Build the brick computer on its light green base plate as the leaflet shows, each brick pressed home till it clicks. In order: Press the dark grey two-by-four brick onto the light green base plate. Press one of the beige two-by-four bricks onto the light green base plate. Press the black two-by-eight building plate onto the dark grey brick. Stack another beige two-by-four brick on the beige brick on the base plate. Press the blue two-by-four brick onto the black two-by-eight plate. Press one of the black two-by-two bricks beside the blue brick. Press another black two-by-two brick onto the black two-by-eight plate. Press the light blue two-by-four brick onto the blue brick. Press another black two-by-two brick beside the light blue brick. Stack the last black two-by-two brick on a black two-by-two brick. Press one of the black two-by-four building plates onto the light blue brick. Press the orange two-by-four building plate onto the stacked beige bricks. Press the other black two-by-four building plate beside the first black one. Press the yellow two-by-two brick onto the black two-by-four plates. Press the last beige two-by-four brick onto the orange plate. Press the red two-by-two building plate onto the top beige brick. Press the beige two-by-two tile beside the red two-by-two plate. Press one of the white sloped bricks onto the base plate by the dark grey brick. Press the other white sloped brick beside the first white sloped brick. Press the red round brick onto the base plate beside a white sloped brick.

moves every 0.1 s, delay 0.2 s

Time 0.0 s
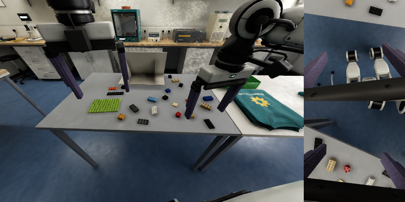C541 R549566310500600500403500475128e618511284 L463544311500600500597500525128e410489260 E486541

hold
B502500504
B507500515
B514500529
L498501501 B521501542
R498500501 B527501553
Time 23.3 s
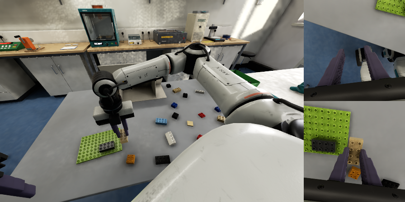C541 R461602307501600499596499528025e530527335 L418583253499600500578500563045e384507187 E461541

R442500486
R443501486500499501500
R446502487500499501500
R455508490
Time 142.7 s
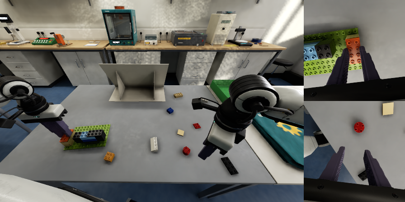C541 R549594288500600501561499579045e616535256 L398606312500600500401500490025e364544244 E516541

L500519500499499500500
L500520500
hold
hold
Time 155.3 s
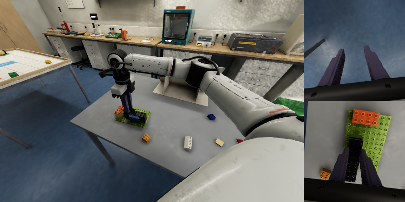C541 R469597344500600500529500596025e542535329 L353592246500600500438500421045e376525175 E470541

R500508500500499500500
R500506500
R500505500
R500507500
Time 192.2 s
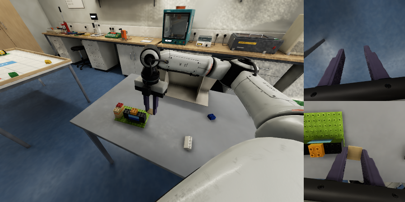C541 R493590336501600499589499455031e563535329 L353592246500600500438500421045e376525175 E470541

R444491519501494501500
R444492519501493501500
R446494518502494501500
R454504516502495501500
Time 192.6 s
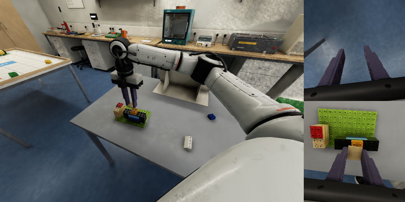C541 R471586343501600499593498462031e543532329 L353592246500600500438500421045e376525175 E470541

R465516513502496501500
R481525509
R494528505501499501500
R501523503
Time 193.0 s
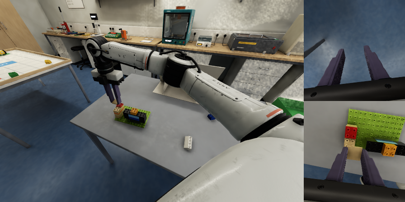C541 R450589349501600499595499470031e517531320 L353592246500600500438500421045e376525175 E470541

R501514502
R501507501
R500502500
hold
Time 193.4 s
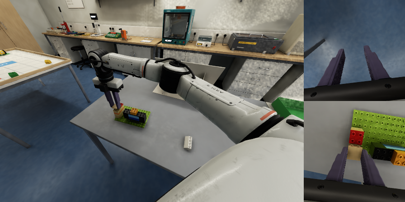C541 R449597350500600500596500471031e518535320 L353592246500600500438500421045e376525175 E470541

hold
R500504501
R500507501
R501508501
R501506500
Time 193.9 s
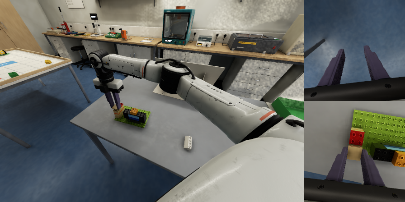C541 R449599350500600500596500471031e518536320 L353592246500600500438500421045e376525175 E470541

R500507500
R500509500
R500511500
R500511500
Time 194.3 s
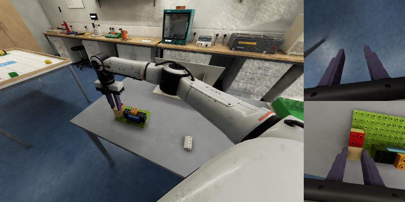C541 R449601350500600500596500470031e518537320 L353592246500600500438500421045e375525175 E470541

R500511500500500500500
hold
hold
R500505500
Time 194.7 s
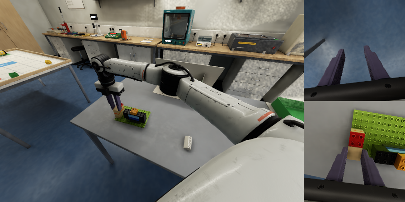C541 R449602351500600500596500470031e518537321 L353592246500600500438500421045e375525175 E470541

R500501500
R500500500
hold
hold
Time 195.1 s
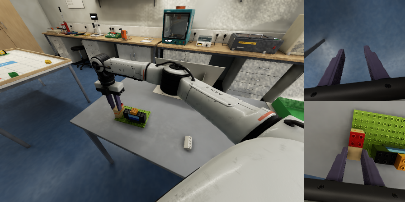C541 R449602350500600500596500470031e518537320 L353592246500600500438500421045e376525175 E470541

hold
R500500500500500500510
R500500500500500500506
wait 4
R500498500
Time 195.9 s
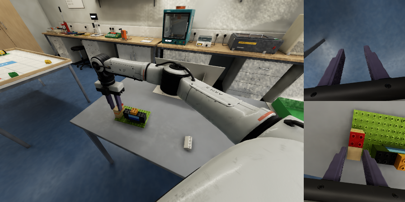C541 R449602350500600500596500470037e519537320 L353592246500600500438500421045e376525175 E470541

R501491500
R504483500
R516473500500498500500
R531468499499496500500
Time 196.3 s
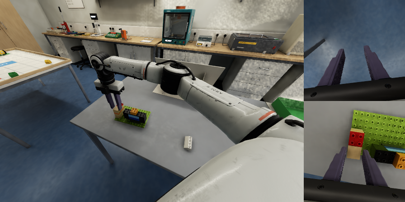C541 R450598350500600500596500470037e520535321 L353592246500600500438500421045e376525175 E470541

R546477500499494500500
R557492499500493499500
R561502499499492499500
R562505499499492500500
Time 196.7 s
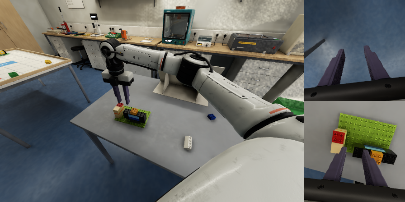C541 R469588350500600501598501479037e540532328 L353592246500600500438500421045e376525175 E470541

R562506499499492500500
R562505498499492499500
R562505498499492499500
R562506498499492499500
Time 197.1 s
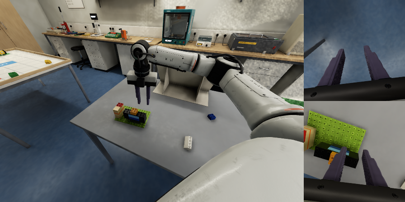C541 R492590350499600501599501489037e561534330 L353592246500600500438500421045e376525175 E470541

R562506499499493499500
R561506499499493499500
R561506499499492499500
R561505499499492499500
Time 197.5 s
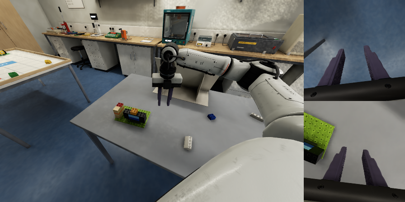C541 R520592350499600501600501501037e587536323 L353592246500600500438500421045e376525175 E470541

R561505499499492499500
R560505499500492499500
R560505499500492499500
R560505499500492500500
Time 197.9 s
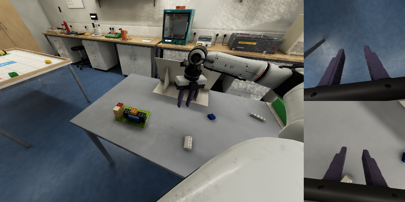C541 R550595349500600500599500515037e612535306 L353592246500600500438500421045e376525175 E470541

R561505499500493500500
R561504499500493499500
R560504499499492499500
R560505499500492499500e515497471
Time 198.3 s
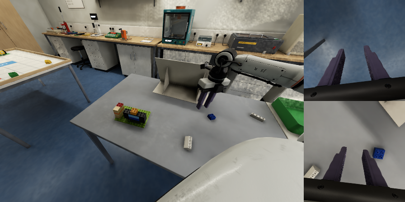C541 R577597349499600500597500526037e624532289 L353592246500600500438500421045e376525175 E470541

R561505499500492499500
R560505499500492500500
R560505499500492500500
R560505499500492499500
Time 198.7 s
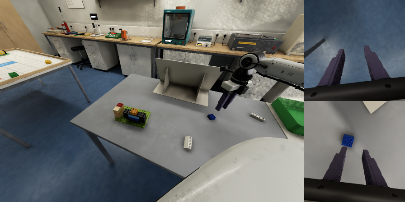C541 R604600348499600500593501538037e629531277 L353592246500600500438500421045e376525175 E470541

R561505499500492499500
R561505499501493499500e502502495
R560505499501493499500e501505500
R559505500500492499500
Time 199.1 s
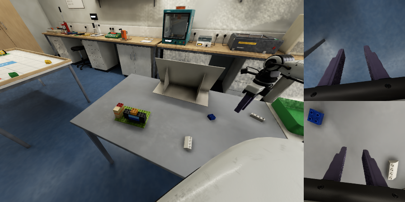C541 R632602348499600500588501548037e630530273 L353592246500600500438500421045e376525175 E470541

R556508500500492499500
R550513500500493499500
R537520501500495499500
R523525501501497498500
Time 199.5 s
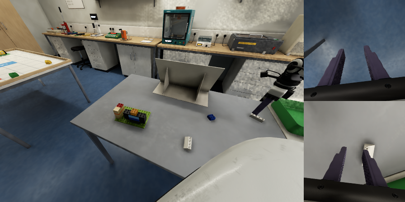C541 R656606347499600499582501558037e628532279 L353593246500600500438500421045e376525175 E470541

R511521501501498498500
R504513501
R500506501
hold
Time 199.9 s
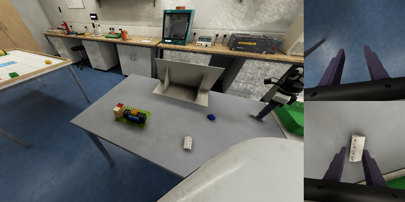C541 R663615348500600500580500560037e626533283 L353593246500600500438500421045e376525175 E470541

R500500500
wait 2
R498500501
R496501502500499500500
R497501501
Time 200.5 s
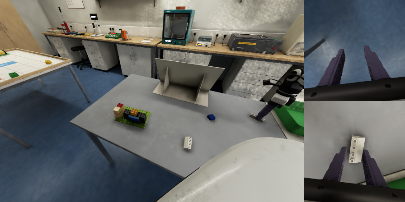C541 R663615348500600500580500560037e627533283 L353593246500600500438500421045e376525175 E470541

hold
hold
R500500500500500500463
hold
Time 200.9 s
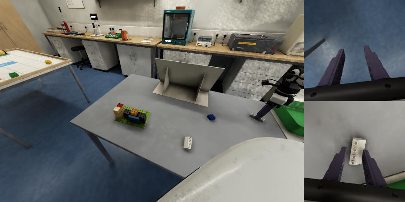C541 R662616348500600500579500561037e627533283 L353593246500600500438500421045e376525175 E470541

hold
hold
hold
hold
R499498500
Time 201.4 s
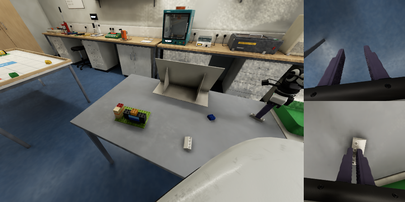C541 R662616348500600500579500561009e627533283 L353593246500600500438500421045e376525175 E470541

R498491500
R494484500500499500500
R477479501500497501500
R459477501500496500500e507497481
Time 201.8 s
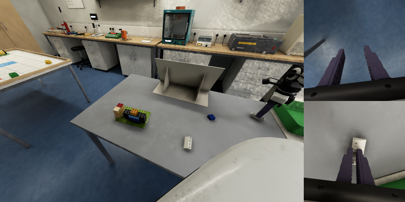C541 R660612348500600500579499562009e627533281 L353593246500600500438500421045e376525175 E470541

R447485501499495500500e505499483
R440494502499494501500e503501491
R438500503499494501500
R438501502500494501500
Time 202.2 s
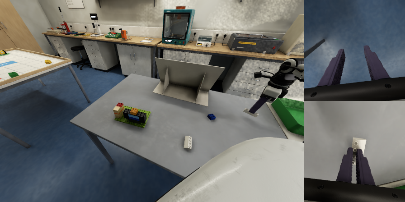C541 R639604349501600500574499568009e630531274 L353592246500600500438500421045e376525175 E470541

R437501502500494502500
R437501502500494502500
R437502502499494501500
R437501502499494501500
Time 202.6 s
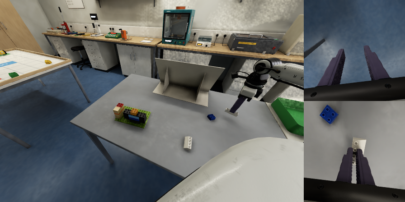C541 R615605349501600501568499573009e630531275 L353592246500600500438500421045e376525175 E470541

R438501502500493501500
R438501502500493501500
R438501502500494501500
R438500502500494500500
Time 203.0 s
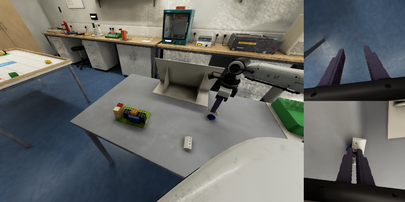C541 R583605350500600500559500580009e624533288 L353592246500600500438500421045e376525175 E470541

R439500502500494500500
R439501502500494501500
R438501501500494501500e468506536
R438501502500494500500e463504536
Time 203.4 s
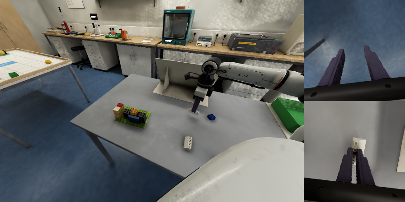C541 R559606351501600500553500585009e617535299 L353592246500600500438500421045e376525175 E470541

R438500503500493500500
R439500502500493501500
R439500502500494501500
R439501502501494501500
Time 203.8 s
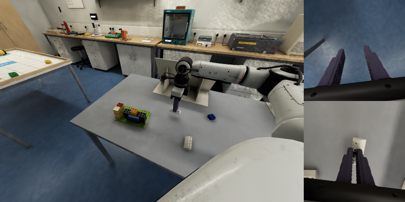C541 R528605352501600499543500590009e595538319 L353592246500600500438500421045e376525175 E470541

R439501502501494501500
R441501502500494501500
R447503502500495501500e451498511
R456506501501496500500e459499506
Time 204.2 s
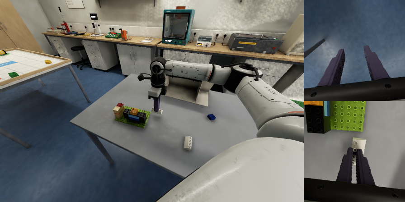C541 R501606352500600499534501594009e571540328 L353592246500600500438500421045e376525175 E470541

R473508501501497501500
R489509501
R498505501
R500502500
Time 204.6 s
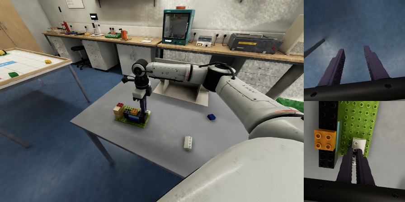C541 R488609353500600499530500595009e559541329 L353592246500600500438500421045e376525175 E470541

hold
hold
R501504500
R501507500
R501507500
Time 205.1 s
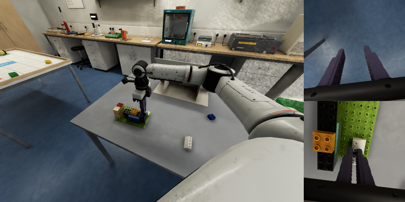C541 R488610353500600500530500595009e559541329 L353592246500600500438500421045e376525175 E470541

R500506500
R500510500
R500514500
R500519500
